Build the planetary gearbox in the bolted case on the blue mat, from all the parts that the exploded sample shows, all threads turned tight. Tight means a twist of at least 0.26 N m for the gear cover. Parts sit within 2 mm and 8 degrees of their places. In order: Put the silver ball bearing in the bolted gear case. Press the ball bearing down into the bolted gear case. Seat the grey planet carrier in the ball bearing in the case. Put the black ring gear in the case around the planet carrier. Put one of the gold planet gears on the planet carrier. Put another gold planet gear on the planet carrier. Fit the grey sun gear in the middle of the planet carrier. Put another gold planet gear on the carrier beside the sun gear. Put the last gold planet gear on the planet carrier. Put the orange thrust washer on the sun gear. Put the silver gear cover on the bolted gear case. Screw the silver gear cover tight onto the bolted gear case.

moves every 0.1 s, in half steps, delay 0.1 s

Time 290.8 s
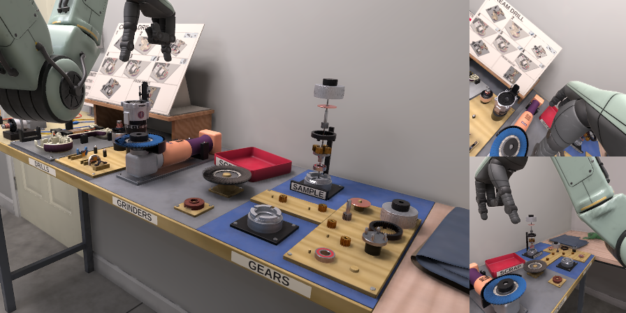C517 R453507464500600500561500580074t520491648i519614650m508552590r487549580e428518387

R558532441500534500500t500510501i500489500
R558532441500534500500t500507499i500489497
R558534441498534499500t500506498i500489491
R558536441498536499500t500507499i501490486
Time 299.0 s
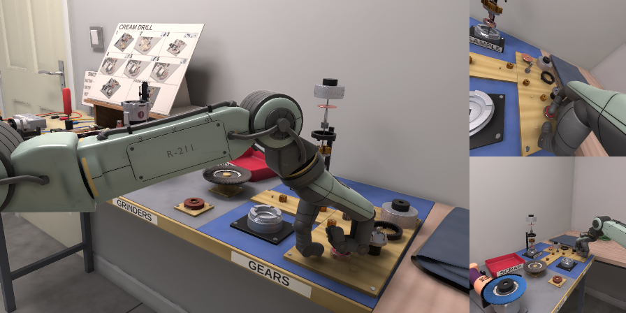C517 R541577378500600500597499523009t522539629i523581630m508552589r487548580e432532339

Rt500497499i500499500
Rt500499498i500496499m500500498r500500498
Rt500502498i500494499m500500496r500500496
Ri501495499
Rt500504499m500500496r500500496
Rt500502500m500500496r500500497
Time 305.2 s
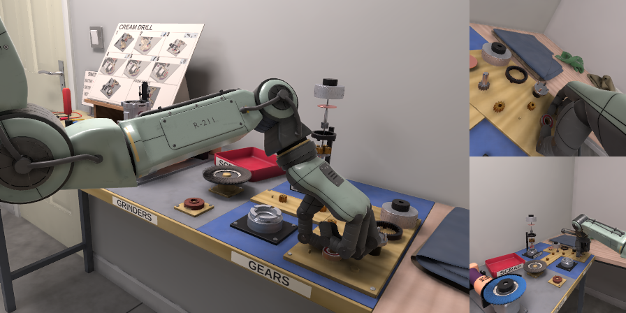C517 R543577379500600500585500448013t522533630i524578631m508552589r487548580e441529348

Rt500504498i500496498m500499496r500500496
Rt501506498i501495498
Ri501495498m500500496r500500496
Rt500506498i501493498m500500496r500500497
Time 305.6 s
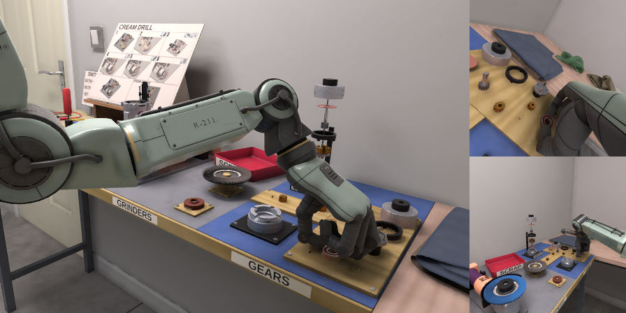C517 R543578379500600500585500448013t523533629i524578630m508552585r487548576e441529348

R500500500m500500496r500500497
R500496500m500500496r500501497
R499488502m500500496r500501497
R497476503500496500500
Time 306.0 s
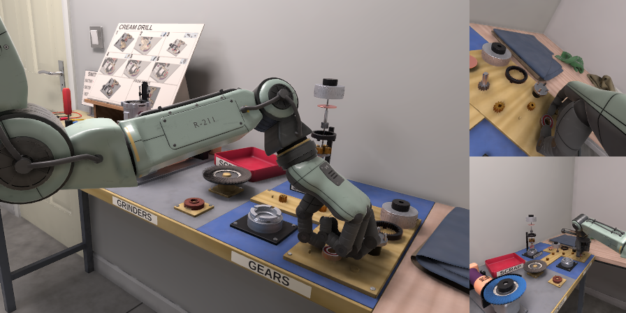C517 R543576379500600500585500448013t522533629i523578631m508552580r487549572e441529348

R494466508500494500500m500500496r500501497
R477462522500490500500
R459464541500486500500
R443478554500484500500m500502499r500501498
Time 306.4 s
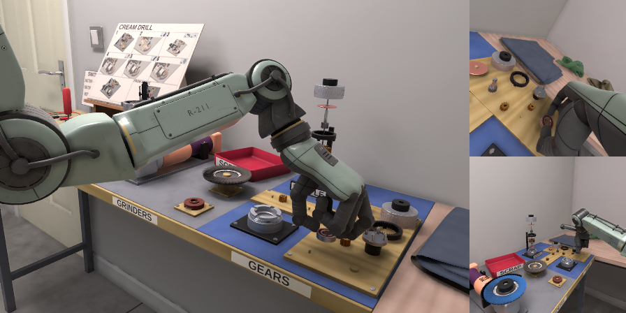C517 R538569384500600500589500454013t522533629i523577631m508552577r487550569e438530348

R437492562499484502500
R437498562499484502500
R441500560502484501500
R451502548502486501500
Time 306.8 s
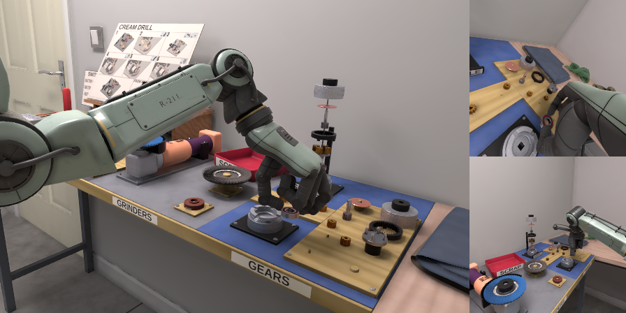C517 R524567398500600500594500466014t522533629i523577631m508554576r487551567e432531348

R464500535502490501500
R476500524502494501500
R483500517502496501500
hold
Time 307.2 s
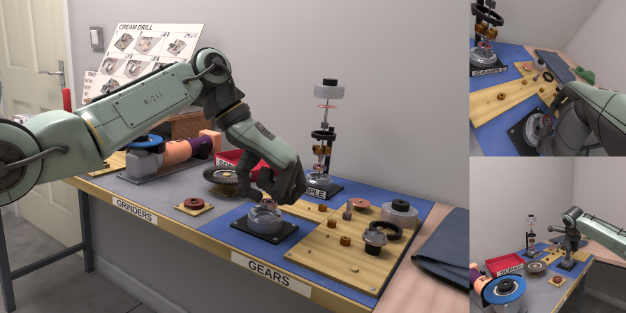C517 R518568404500600500596500471014t522533629i523577631m508554576r487551567e430531348

R497500503
R500500500
hold
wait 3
R500508500
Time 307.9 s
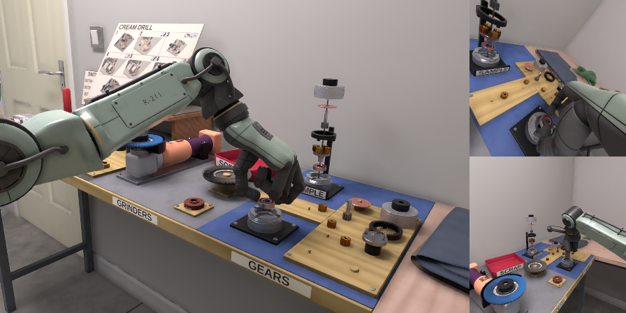C517 R518568404500600500596500471014t522533629i523577631m508554576r487551567e430531348

R500518500
R500520500
R500516500
R500510500
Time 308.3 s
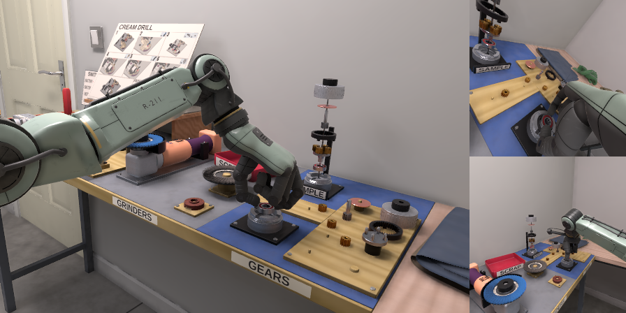C517 R518571404500600500596500471014t522533629i523577631m508554576r487551567e430531347

hold
hold
hold
R500500500t500503499i500497499
R500502500t500499500i500499500
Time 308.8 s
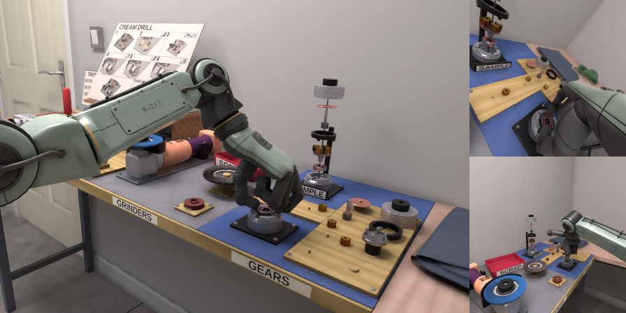C517 R518572404500600500596500471014t522533629i523577631m508554576r487551567e429531347

Ri500501500
Rt500499500
Rt500499500i500502500
R500500500t500498500i499503500
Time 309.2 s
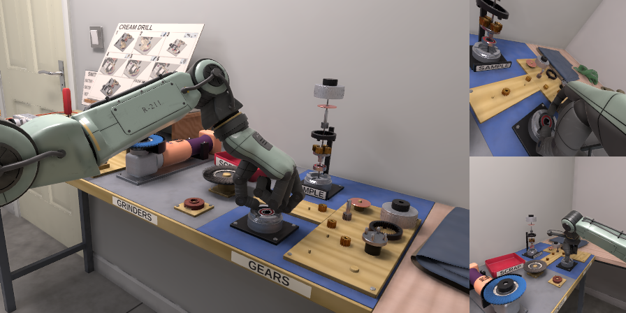C517 R518572404500600500596500471015t522532629i523578631m508554576r487551567e429531347

R500494500t500495500i499507500m500500501r500500501
R500486500t500492500i499512500m500499506r500498506
R493478502t499490503i498511501m500498509r500497508
R485476503t496490509i498510507m500498509r500497508
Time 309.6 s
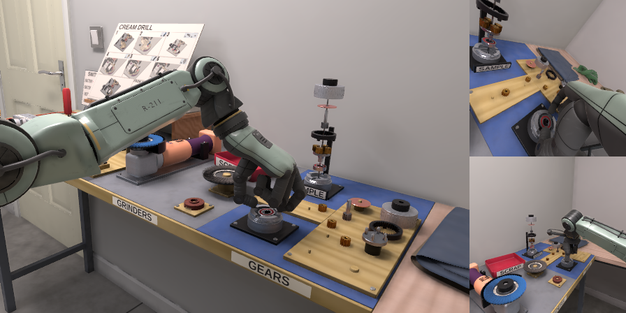C517 R518570404500600500596500471026t522525629i522587631m508553579r487550571e430531347

R475476505t496490514i497509513m500500507r500499506
R468478505t498492514i498508515m500500505r500500504
R464484507r500501503
R465488508t501498504i500502505
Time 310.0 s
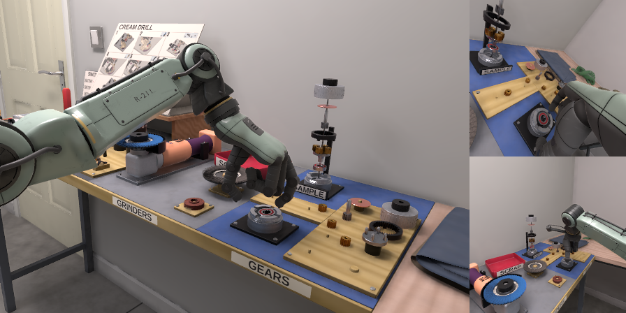C517 R512565405500600501596500471044t518513645i519600646m508552589r487548578e427532346

R473492504
R482494503499500502500
Rt500499500
hold
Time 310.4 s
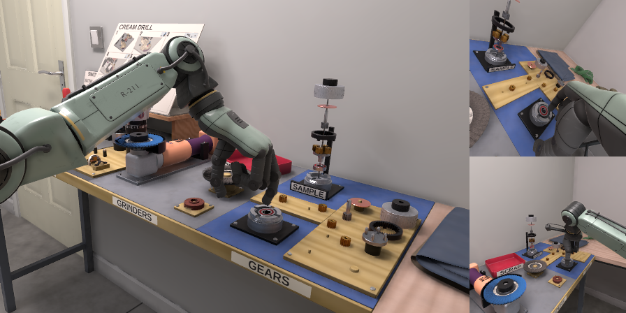C517 R506563406500600500596500471045t519513647i519601648m508552589r487549580e426532346

hold
hold
R500500500
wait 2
R513504513
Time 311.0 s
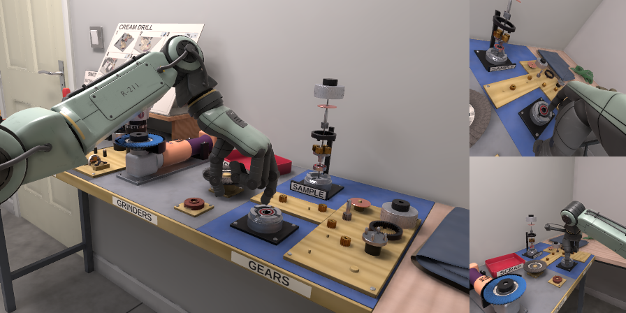C517 R507563406500600500596500471046t519512647i519601648m508552589r487549580e426532346

R524510522
R519518518
R506524505
R500522500
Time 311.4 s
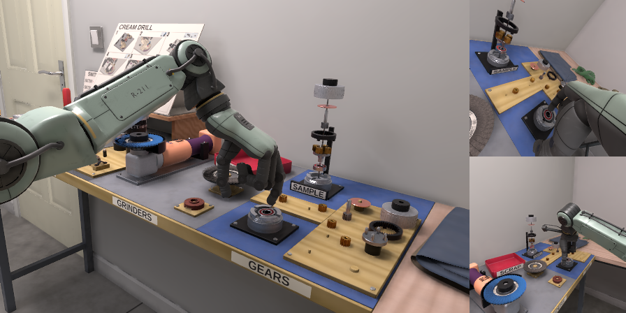C517 R510566410499600500596501471046t519512647i519600648m508552589r487549580e429531349

R497520497
R494522498
R491524498
R489526494
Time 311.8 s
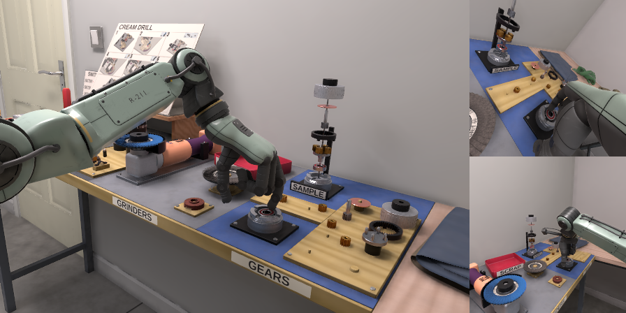C517 R510568410502600500596498471046t519512647i519602648m508552589r487549580e427531348

R486526491i501498501
R485528490499500507500
R485530490i500495501
R485530490i500493501
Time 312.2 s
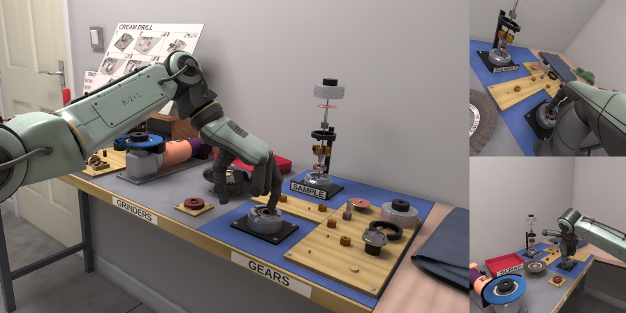C517 R508568409505600500596495472048t519512647i521606648m508552589r487549580e426532346

R488530490i499491500
R491522492i499490500
Rt499500500i499489500
Ri499487500
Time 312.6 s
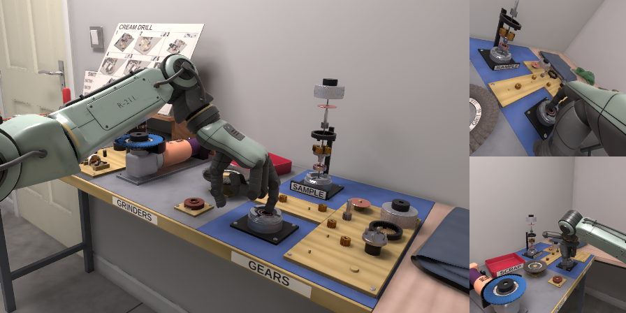C517 R507570409505600500596496472049t518512647i520607648m508552589r487549580e425532345

Ri499486500
R492518494i498485500
R498506496i499484500
R503494497i499484500
R501486498i500492500
R498482499
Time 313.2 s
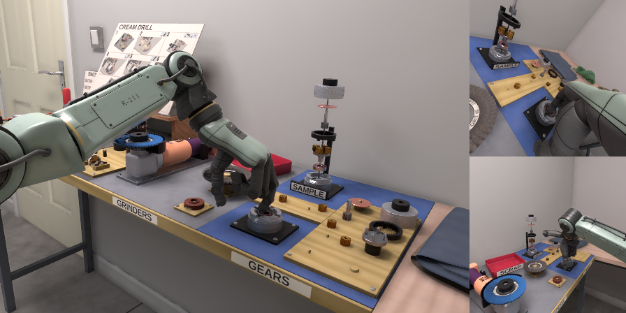C517 R507568408501600500596499472041t518512647i519592648m508552589r487549580e426532346

R497490497i500504500
R498500499t501500500i500508500
R500510500i500508500
R502516501
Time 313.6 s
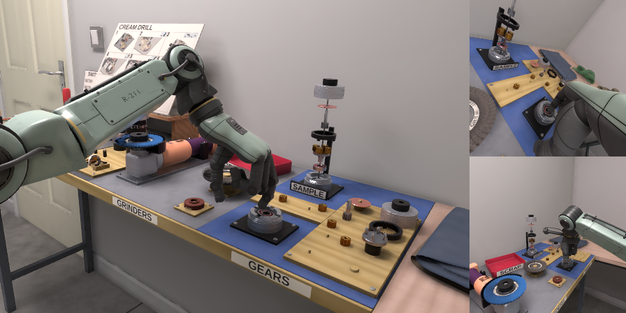C517 R507568408500600500596500471045t519512647i519598648m508552589r487549580e426532346

R499522502
R497526500
R496528499
R494532501i501500501
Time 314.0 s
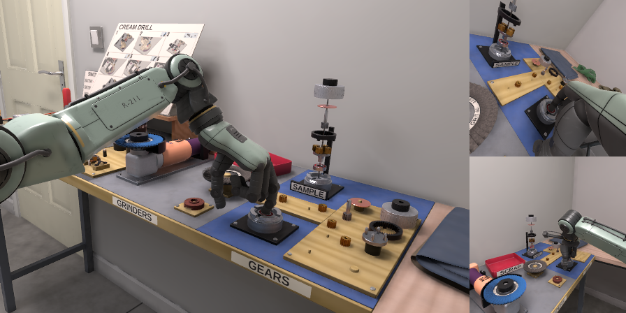C517 R507571408502600500596498471046t519512647i518601647m508552589r487549580e426532346

R496532499i502500501
R497528500
hold
Ri503499502
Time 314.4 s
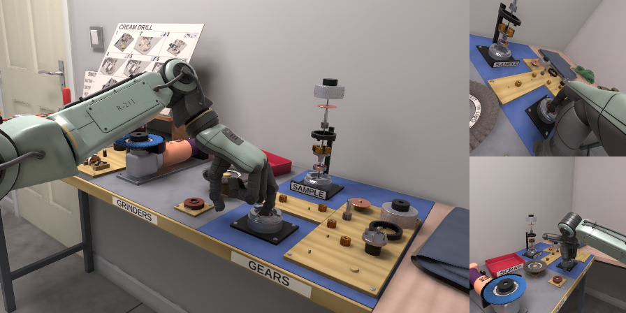C517 R507572408504600500596496471046t519512647i518601647m508552589r487549580e425532345

R500522500t500500499i502498501
R501502498t501504494
R503482500t501508486i501499500
R504472501t502510483
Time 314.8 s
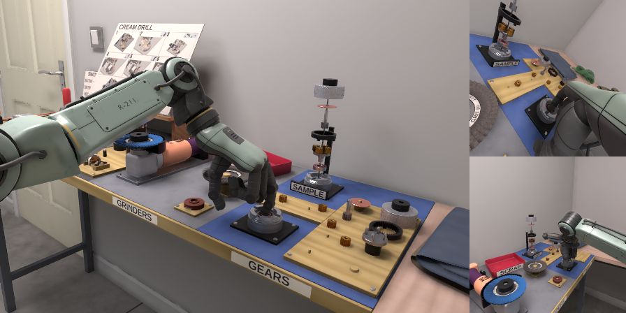C517 R507570408502600499596498471041t520516641i519601648m508552589r487549580e426532346

R503474500502498504500t501505490
R515476491500488503500t501503495
R530476485500476500500t501503498i501494496m500500499r500500499
R545484480500470500500t500501498i500499498m500501500r500499500
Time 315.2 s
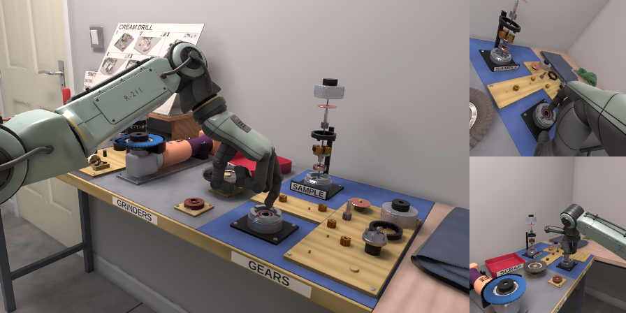C517 R510564407500600500598500480034t522523630i519599647m508552589r487549579e427532345

R553494476500468500500t500501499i500497493r500500501
R556498476500468500500i501496489r500500501
R556498476500466500500i501496492
R556500476501466498500i501496492
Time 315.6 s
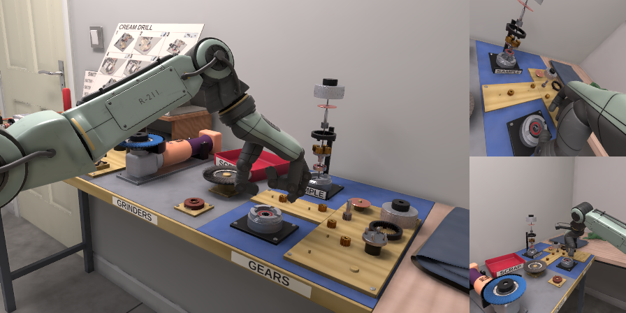C517 R523563401499600499600501506030t522524629i521592636m508553589r487548580e429532344

R557500474501468498500t500499502i501498498
R555500473501468498500t500501502i501496500m500500499r500500498
R554500474501466498500t500498500i500500498m500499500r500500499
R556500476500466500500t500499500i500500499
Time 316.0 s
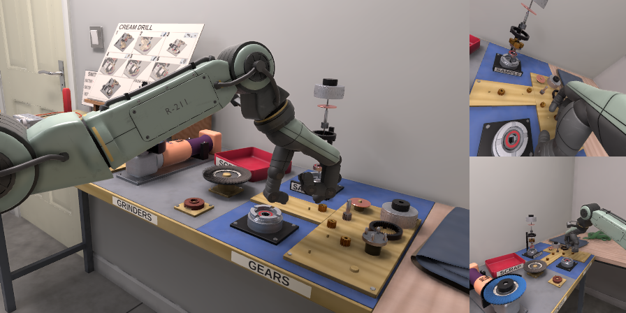C517 R535563396500600500595500531028t522524631i522589634m508553589r487548579e435531344

R556500476500468500500t500502500i500497498m500500498r500500499
R556500476501468498500t500500499i500500498m500500501r500500501
R554500474500466497500t500501500i500500499m500500501
R555500473498466499500t500503499i500498499m500500499r500500499
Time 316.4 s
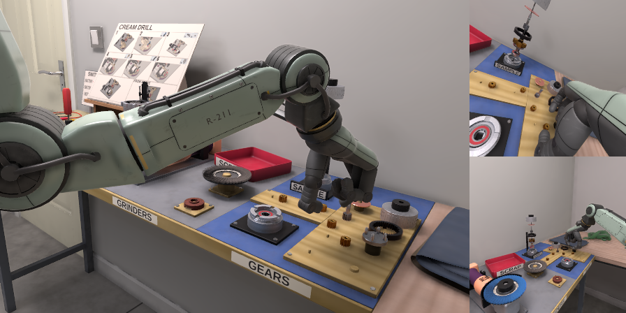C517 R548564390500600500584500555028t522524630i522589631m508552589r487548579e446528344

R557500474500468500500t500499499i500500499m500501500r500500501
R556500476500468500500t500501500i500499500r500500499
R553500476500468500500t501499499i500501499m500500501r500500501
R545498480501474498500t500499500
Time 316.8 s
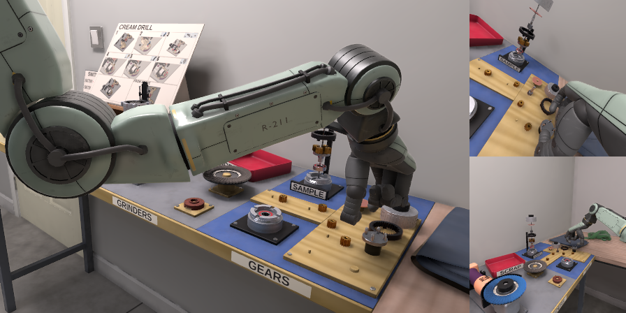C517 R560564385499600500567501574027t522525629i522588631m508553589r487548579e461523343

R534498484501480498500
R515500491t500499500
R504500498500498500500
R499500502
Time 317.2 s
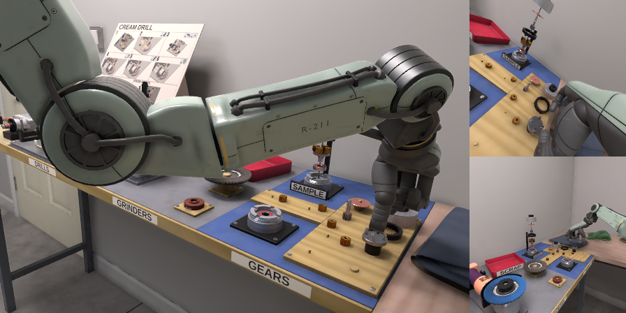C517 R565564382500600500560500580028t522524629i522589630m508553589r487548580e467520342

hold
hold
hold
R492512504t500501500i500499500
R485524506t500504499i500497499m500500499r500500499
